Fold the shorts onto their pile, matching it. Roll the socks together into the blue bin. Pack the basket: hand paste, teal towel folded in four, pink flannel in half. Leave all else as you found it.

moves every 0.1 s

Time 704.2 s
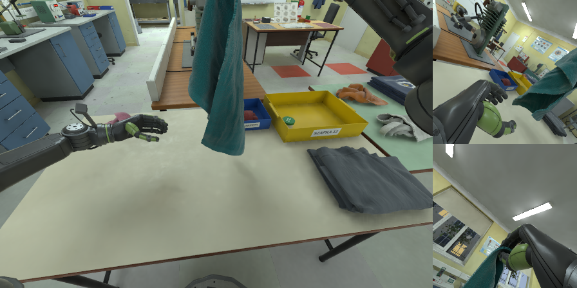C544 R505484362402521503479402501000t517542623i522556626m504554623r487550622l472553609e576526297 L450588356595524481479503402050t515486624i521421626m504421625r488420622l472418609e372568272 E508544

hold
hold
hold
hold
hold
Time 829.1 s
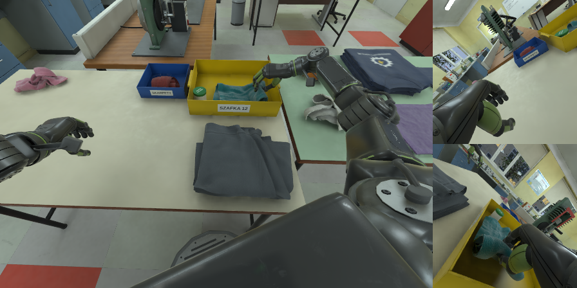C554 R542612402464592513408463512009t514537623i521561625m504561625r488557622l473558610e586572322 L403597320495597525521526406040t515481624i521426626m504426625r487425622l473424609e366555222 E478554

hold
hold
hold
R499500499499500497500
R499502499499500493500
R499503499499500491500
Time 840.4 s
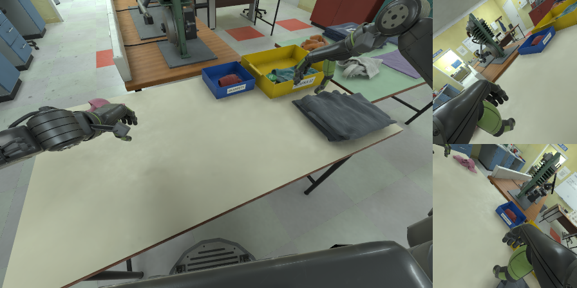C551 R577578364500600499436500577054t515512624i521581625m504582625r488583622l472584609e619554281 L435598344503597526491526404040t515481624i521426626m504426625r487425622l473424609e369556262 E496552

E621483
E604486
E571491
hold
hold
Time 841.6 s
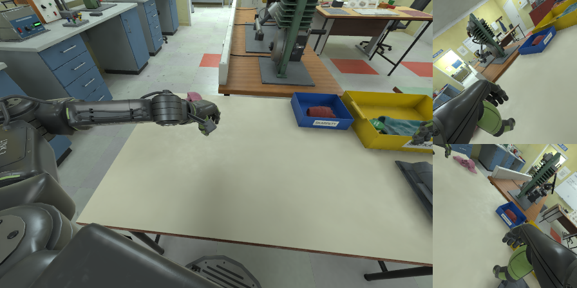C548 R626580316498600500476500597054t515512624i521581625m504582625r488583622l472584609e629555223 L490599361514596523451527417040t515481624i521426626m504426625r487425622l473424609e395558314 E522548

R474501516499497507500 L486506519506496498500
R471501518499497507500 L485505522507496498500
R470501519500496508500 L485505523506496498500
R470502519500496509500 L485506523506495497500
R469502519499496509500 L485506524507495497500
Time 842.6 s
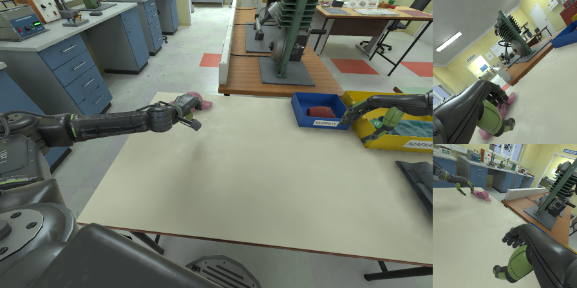C548 R592582338467594494463493593054t515512624i521581625m504582625r488583622l472584609e622560247 L474607388516586549470552420040t515481624i521426626m504426625r487425622l473424609e392564309 E522548

R467502521500496510500 L484506525507495497500
R468502520500497509500 L485506525507495497500e504507502
R468503520500497509500 L485507524507495497500e506507504
R469503520500496509500 L485506524507495497500
R471503518500496508500 L486507522507495498500
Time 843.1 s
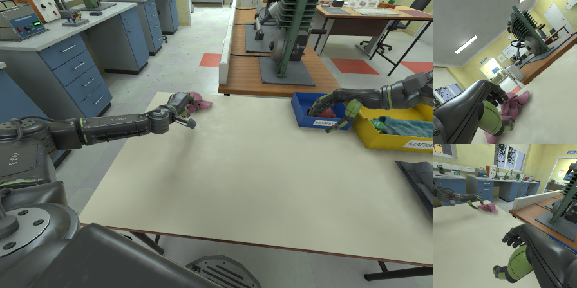C548 R574584349452587490458487590054t515512624i521581625m504582625r488583622l472584609e613565260 L466610402515578561480563425040t515481624i521426626m504426625r487425622l473424609e394569310 E522548

R472501517500497507500 L487505521507495498500
R475502516500497507500 L488505519506495498500
R478501514500497507500 L490504517505496498500
R487500508 L494502510503498499500
R496499501500500501500
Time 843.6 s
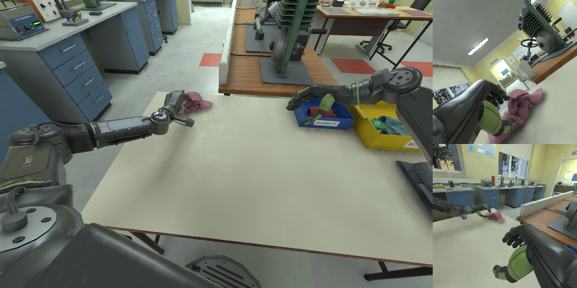C548 R561585357443581486455483588054t515512624i521581625m504582625r488583622l472584609e605567270 L460613412513571569488570430040t515481624i521426626m504426625r487425622l473424609e397574311 E522548

hold
hold
hold
hold
R501499499 L501498499
R502499499
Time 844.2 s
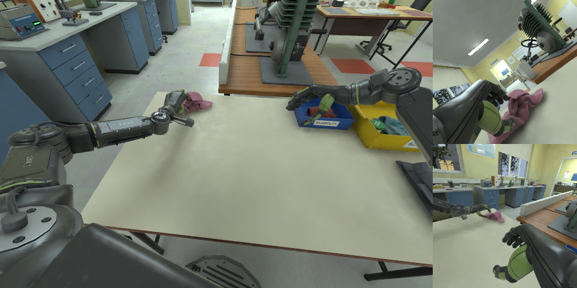C548 R561585357443581487455483588054t515512624i521581625m504582625r488583622l472584609e605567270 L460613412513571569488570430040t515481624i521426626m504426625r487425622l473424609e397574311 E522548

hold
L501498499
hold
hold
L505498502504501501500t500497500i500502500r500504500l500503500
L510498504508502502500t501491499i500505499m500502500
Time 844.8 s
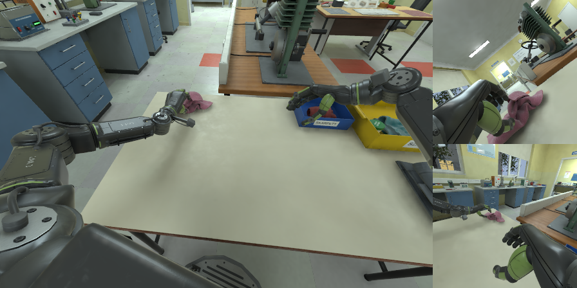C548 R561585357443581487455483588054t515512624i521581625m504582625r488583622l472584609e605567270 L461612414513568572486573433039t515480624i521426626m504426625r487427622l473425609e398575311 E522548

L514500504509502502500t500496500i500503500m500501500
L515499505510503502500t501491498i500505499m500503499
L515499506511503502500t500499500i500501500m500501500
L515499506510503502500t500492498i500505499m500503499
L514499506509503502500t499504501i500499500m500502500e515509506
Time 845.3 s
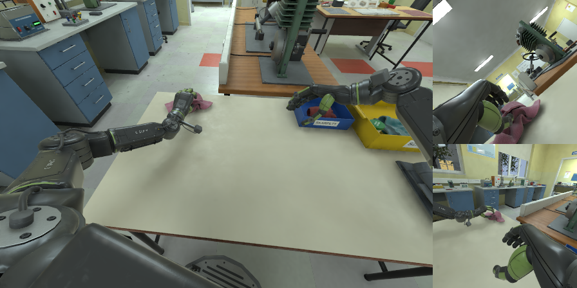C548 R561585357443581487455483588054t515512624i521581625m504582625r488583622l472584609e605567270 L469612418514555582480583448025t515471623i521432625m504429625r487429622l473426609e405582314 E522548

L512499505508503502500e514506506
L508498502505502501500m500500501
L503499499502500500500
L500499498
hold
hold
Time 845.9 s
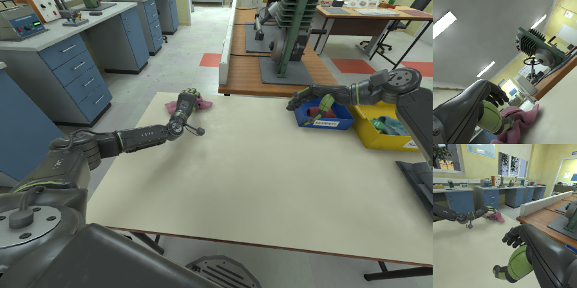C548 R561585357443581487455483588054t515512624i521581625m504582625r488583622l472584609e605567270 L471612419515550585478586454031t515476624i521430625m504429625r487429622l473426609e408584315 E522548

L500498499
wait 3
L500497501m500501500l500501500
L499497504
L498497506
L498497506
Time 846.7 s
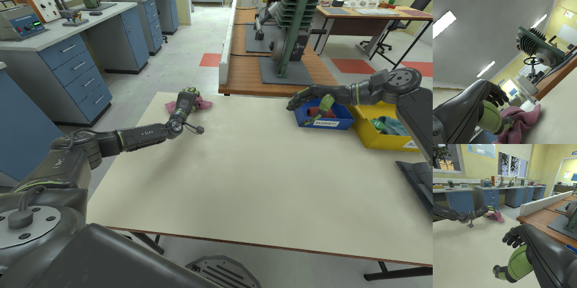C548 R561585357443581487455483588054t515512624i521581625m504582625r488583622l472584609e605567270 L471612421515550585478586454031t515476624i521430625m504430625r487429622l473427609e409584315 E522548

L498497507
L499497507t500499500i500499500r500501500l500501500
L500497507i500501500
L501497507
L500497508
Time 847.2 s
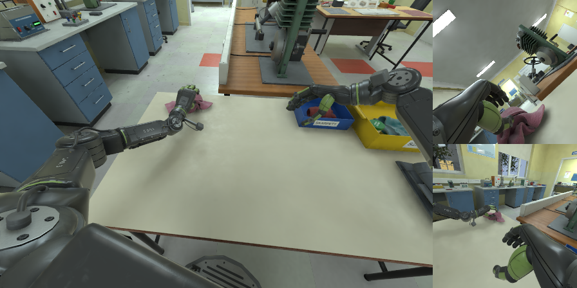C548 R561585357443581487455483588054t515512624i521581625m504582625r488583622l472584609e605567270 L470611425515550585478586454030t515475624i521431625m504430625r487430622l473428609e411584317 E522548

L500497508
L501498507
L501498507
L501498506
L501498505
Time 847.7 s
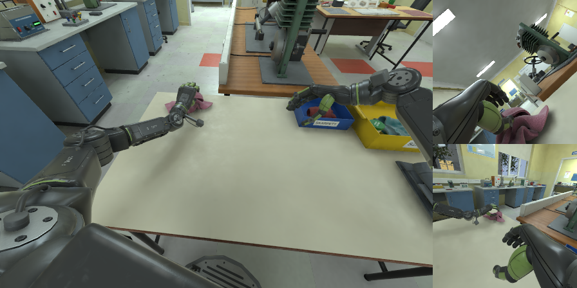C548 R561585357443581487455483588054t515512624i521581625m504582625r488583622l472584609e605567270 L470611430515550585478586454030t515475624i521431625m504430625r487430622l473428609e415584319 E522548

L501498502
hold
L500498499
hold
L500498499499500501500
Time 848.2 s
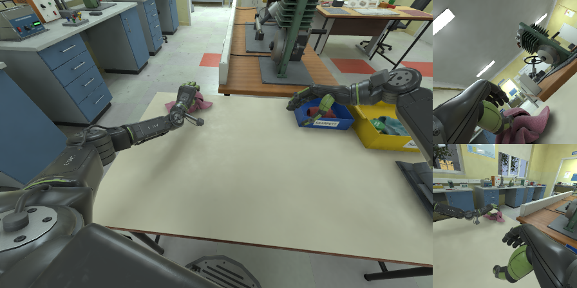C548 R561585357443581487455483588054t515512624i521581625m504582625r488583622l472584609e605567270 L470611431515550585478586454030t515475624i521431625m504430625r487430622l473428609e416584319 E522548

L500498501494500502500
L500498503489501503500i500499500r500503500l500503500
L501498503487501503500i500500501m500501500r500501500l500500501
L501498502486500502500
L501497502486500502500r500499500l500499500
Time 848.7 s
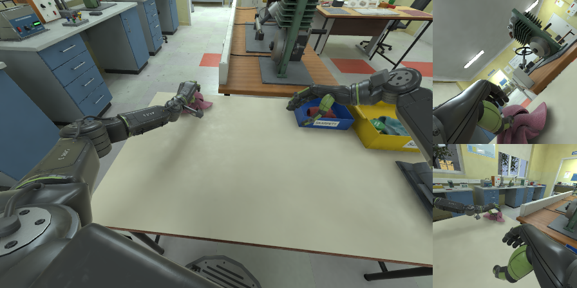C548 R561585357443581487455483588054t515512624i521581625m504582625r488583622l472584609e605567270 L470611432513567573474573437029t515475624i521431626m504431625r487431622l473428610e415578321 E522548

L501497502488500503500i500501500r500503500l500504500
L500498501492500502500t501494499i500504499m500502499r500506500l500507500
L500499500t500496500m500504500r500503500l500503500
L499500500t501495499i500504499m500502499r500504500l500504500
Lt500498500i500503500m500504500r500501500l500501500
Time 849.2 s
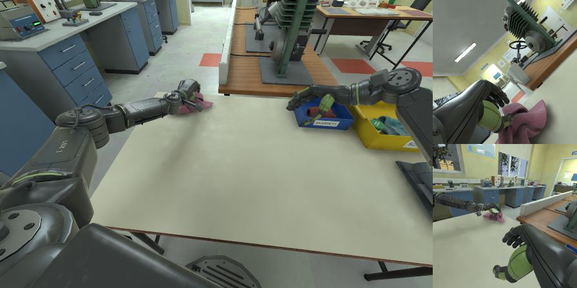C548 R561585357443581487455483588054t515512624i521581625m504582625r488583622l472584609e605567270 L470612433512575566472566430021t515471624i521435625m504434625r487436622l472434610e416571324 E522548

L500500500t500498500i500501500m500501500r500503500l500503500
L500499500t500494499i500503500m500501500
L500499500503500499500t500501500i500499500r500503500l500503500
L500499499507500499500t500496499i500503500m500502500r500503500l500503500
L499501498508500499500t500499501i500503500m500504500r500501500l500502500
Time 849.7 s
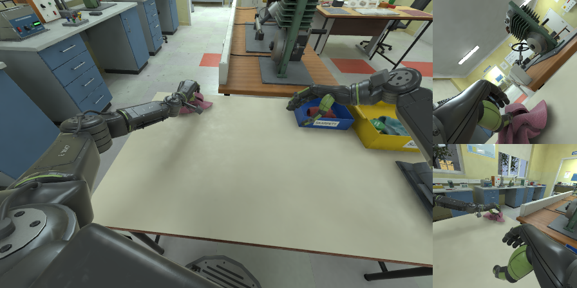C548 R561585357443581487455483588054t515512624i521581625m504582625r488583622l472584609e605567270 L470612434513570570473570434016t515467623i521437625m504436625r487440622l472438610e416575323 E522548

L499500498508500498500r500502500l500502500e503516496
L500500499508500498500i500504500m500504500
L500499499507500499500t500499500i500501500m500502500r500503500l500503500
L500500499504500500500t500495499i500502500m500501500r500503500l500503500
L500498499t500498500m500502500r500501500l500500499
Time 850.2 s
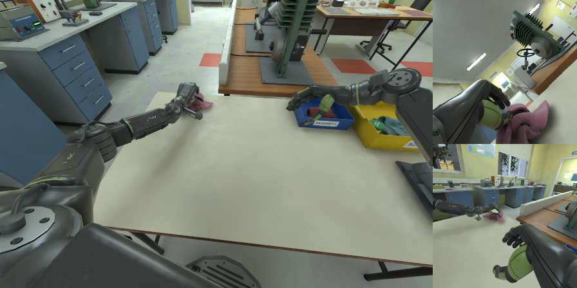C548 R561586357443581487455483588054t515512624i521581625m504582625r488583622l472584609e605567270 L470613434514562577475578442008t515464624i521441625m504441625r487443622l472442610e417582320 E522548

Lt500495499i500502500m500501500r500502500l500502500
Lt499498501i500503501m500504501r500506500l500505500
Lt500497500i500504500m500504500l500505500
Lt500498501i500505500m500505500r500506500l500506500
Lt500496500i500506500m500506500r500505499l500506500
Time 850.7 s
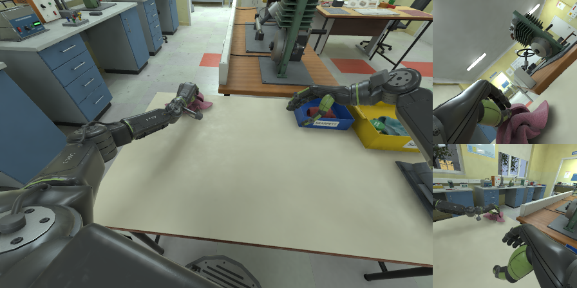C548 R561586357443581487455483588054t515512624i521581625m504582625r488583622l472584609e605567270 L470613434514562577475578442000t515460624i521446626m504446625r487450622l472447609e417582320 E522548

Lt500496500i500505500
Lt500495500i500506499m500505500
Lt500494500m500505500
hold
Lt501494498i499505498m500502499
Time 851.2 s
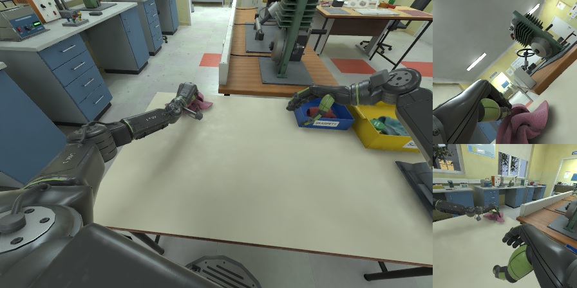C548 R561586357443581487455483588054t515512624i521581625m504582625r488583622l472584609e605567270 L470613434514562577475578442000t515459626i522449626m504452626r487453621l472451609e417582320 E522548

Lt501484494i498510496m501505497
Lt502477491i498513494m501507496
Lt502477491i498514494
hold
hold
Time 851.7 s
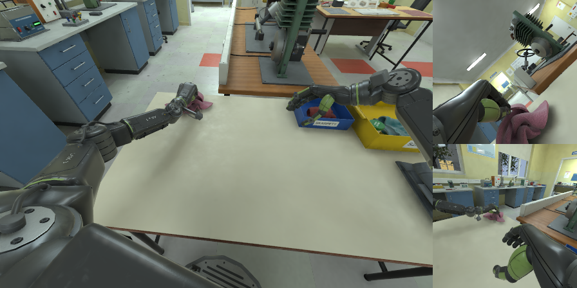C548 R561586357443581487455483588054t515512624i521581625m504582625r488583622l472584609e605567270 L470613434514562577475578442000t513456625i517448626m504452626r487453621l472451609e417582320 E522548

hold
hold
L501498497501500499500t503483494i503512496m500503498r500498501l499497500
L501497495t502500499i503501499m500491501r499488502l498489501
L501497494501500500500t502517500i502483501m500483501r498476502l499477501
L501497494502500500500t502519500i500481500m500482500r500482500l500481500
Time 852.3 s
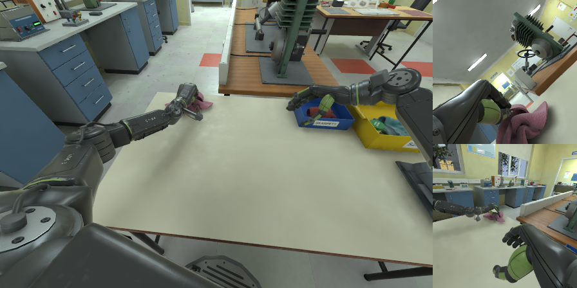C548 R561586357443581487455483588054t515512624i521581625m504582625r488583622l472584609e605567270 L470612433514561578475579443006t515463625i520442627m504441627r486437623l470436611e416582320 E522548

L502497494t501520500i500482500m500487499r502491498
L502496494502499499500i501490499m500490499r502494498l502493499
L501497494
L502497494502500500500i500498499r500495500
L502497494
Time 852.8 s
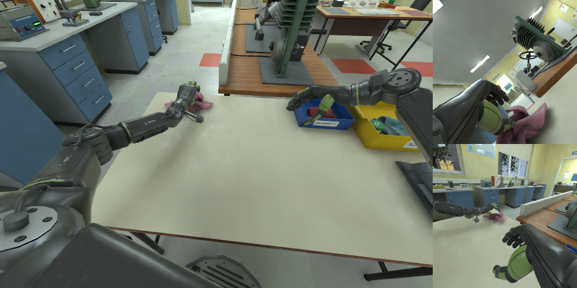C548 R561586357443581487455483588054t515512624i521581625m504582625r488583622l472584609e605567270 L471611430514558580476581446036t515479625i521428626m504428625r488427621l473426610e414583319 E522548

L502497493501500499500
L501497494502500499500
L501497495
L502497495501500500500
L501497495501500500500
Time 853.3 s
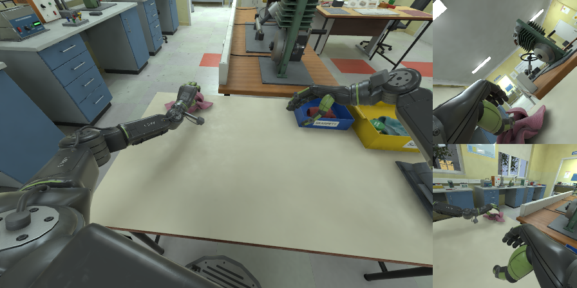C548 R561586357443581487455483588054t515512624i521581625m504582625r488583622l472584609e605567270 L471611428515556581477582448036t515479625i521428625m504428626r488427621l473425609e413584318 E522548

L501498496501500500500
hold
hold
hold
L501498500499501502500t500497500m500501500r500502500l500502500
L502498502497503504500t500498500i500502500m500502500
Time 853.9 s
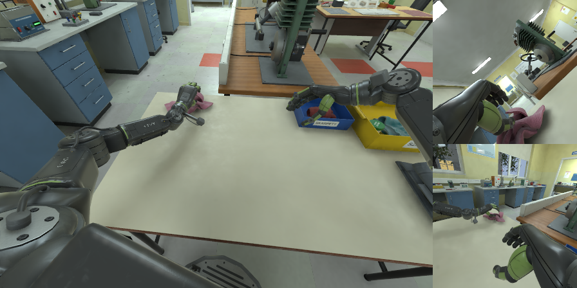C548 R561586357443581487455483588054t515512624i521581625m504582625r488583622l472584609e605567270 L472611427515556581476582448036t515479625i521428625m504428625r488427621l473426609e412584318 E522548

L502498503496504505500
L502498503496504506500
L501497504496503506500
L502497504495503506500
L502498505495504506500
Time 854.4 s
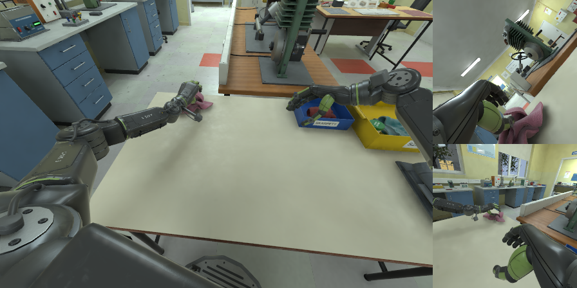C548 R561586357443581487455483588054t515512624i521581625m504582625r488583622l472584609e605567270 L472611430514564575464574443032t515477625i521430625m504430625r488429621l473427609e413579320 E522548

L502498505496504505500
L502499505498503503500
L501500506499501501500
L501501506
L501501507
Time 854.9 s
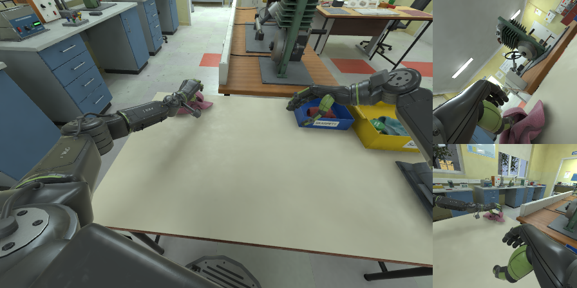C548 R561586357443581487455483588054t515512624i521581625m504582625r488583622l472584609e605567270 L473611434513568572458570442032t515477625i521430625m504430625r488429621l473427609e416577322 E522548

L501502507
L501501506
L502499506
L501499506
L502499506
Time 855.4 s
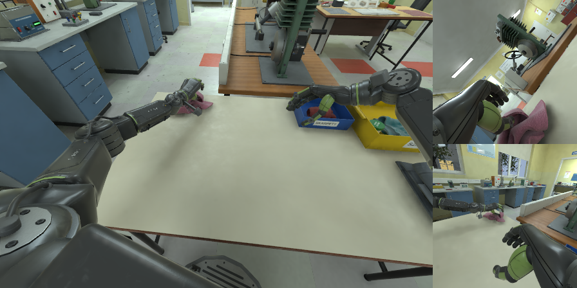C548 R561586357443581487455483588054t515512624i521581625m504582625r488583622l472584609e605567270 L473612438514568572458570442032t515477625i521430625m504430625r488429621l473427609e422581323 E522548

L502499506
L502498505
L501498505
L501498505
L502499503
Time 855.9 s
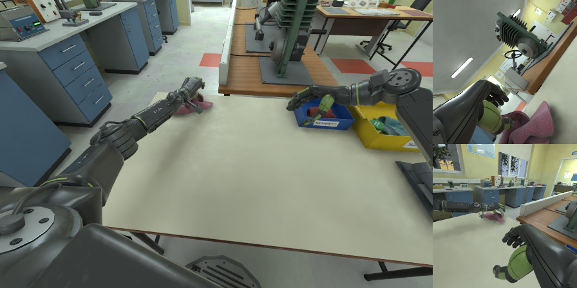C548 R561586357443581487455483588054t515512624i521581625m504582625r488583622l472584609e605567270 L474613442514568572458570442032t515477625i521430625m504430625r488429621l473427609e429585324 E522548

L501499501
hold
hold
hold
hold
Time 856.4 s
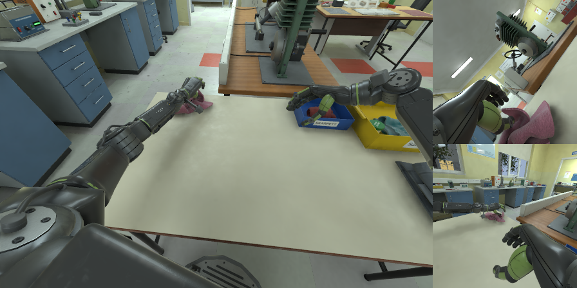C548 R561586357443581487455483588054t515512624i521581625m504582625r488583622l472584609e605567270 L474613443514568572458570442032t515477625i521430625m504430625r488429621l473427609e432587324 E522548

hold
L501497497
hold
L500497497
hold
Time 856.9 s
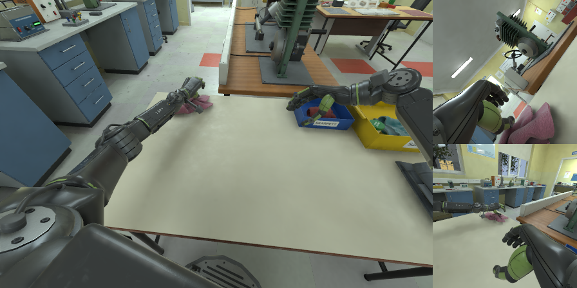C548 R561586357443581487455483588054t515512624i521581625m504582625r488583622l472584609e605567270 L474613443514568572458570442032t515477625i521430625m504430625r488429621l473427609e431586324 E522548

hold
hold
hold
L506489496t500502500i500498500m500498500r500498500l500498500
L504488493499499499500e484469509
L495492492498497498500e483470507
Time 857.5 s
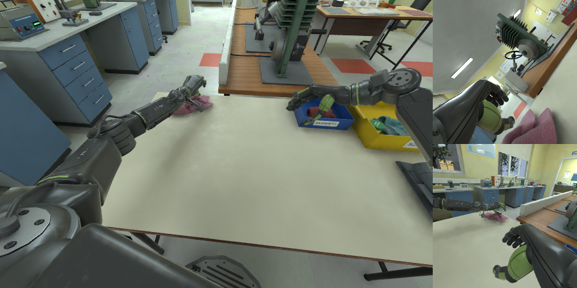C548 R561586357443581487455483588054t515512624i521581625m504582625r488583622l472584609e604567270 L476610442514568572459570442035t515478625i521428625m504428625r488428621l473426610e427579325 E522548

L494495491498497498500
L497493491498498499500
L497488487497497498500
L495484483495495496500t500504500i500496500m500495500r500496500l500495500
L493486480494494496500
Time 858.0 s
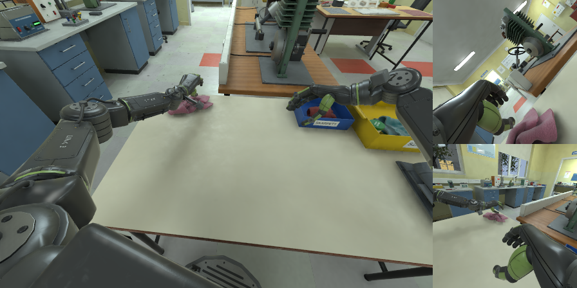C548 R561585357443581487455483588054t515512624i521581625m504582625r488583622l472584609e605567270 L472606436512571569467568435038t515479625i521427625m504427626r488426621l473425610e418566326 E522548

L492490479494494496500r500496500
L491494480494498498500
L489496481493501500500
L487498480492502500500
L485498480493502500500
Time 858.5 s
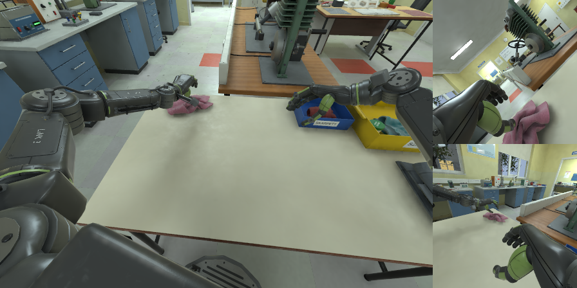C548 R561585357443581487455483588054t515512624i521581625m504582625r488583622l472584609e605567270 L467604425512579560471560426044t515483625i521424625m504423626r488423621l473421610e407557322 E522548

L483498481493502501500
L482499481492502501500
L480500481492502501500
L478500482493503501500
L477501483493503501500
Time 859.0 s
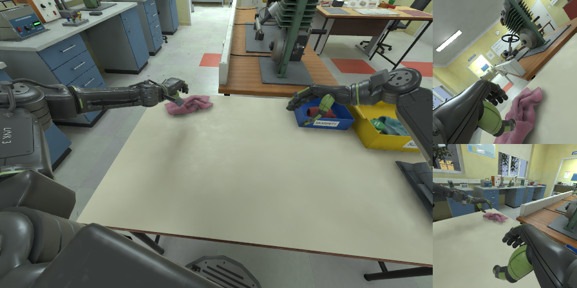C548 R561585357443581487455483588054t515512624i521581625m504582625r488583622l472584609e605567270 L456605414513587548467549419044t515483625i521424625m504423626r488423621l473421610e397550315 E522548

L477502484493502500500
L477503486494501500500
L476503487494501501500
L478504487494502501500e494486492
L481504489495502501500e496489494
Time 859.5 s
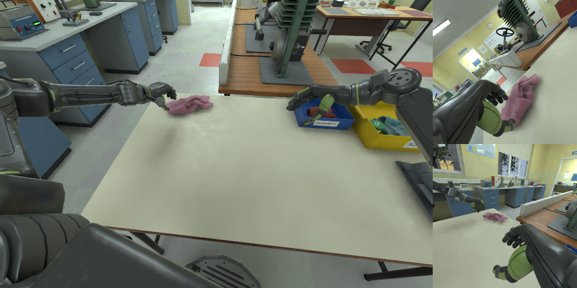C548 R561585357443581487455483588054t515512624i521581625m504582625r488583622l472584609e605567270 L444608407514592537464540415044t515483625i521424625m504423626r488423621l473421610e392543309 E522548

L488502493
hold
hold
L501499499
L501499500t500501500i500499500
